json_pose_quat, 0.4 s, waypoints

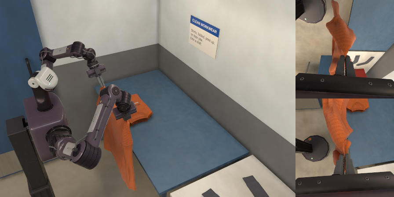R 415 -212 1356, 17 42 -89, 98 -8 15, 3. L 419 159 1355, 17 -42 -89, 99 6 16, 3. Base. Camera 41 -1199 2237, 37 72 -58, 88 -47 -1
{"right": {"position": [0.415, -0.212, 1.356], "rotation": [0.093, -0.704, -0.671, -0.213], "gripper": 0.003}, "left": {"position": [0.419, 0.159, 1.355], "rotation": [0.213, 0.678, 0.697, -0.095], "gripper": 0.003}, "base": [0.000, 0.000, 0.000]}

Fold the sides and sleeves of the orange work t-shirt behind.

{"right": {"position": [0.416, -0.212, 1.318], "gripper": 0.001}, "left": {"position": [0.419, 0.159, 1.317], "gripper": 0.004}}
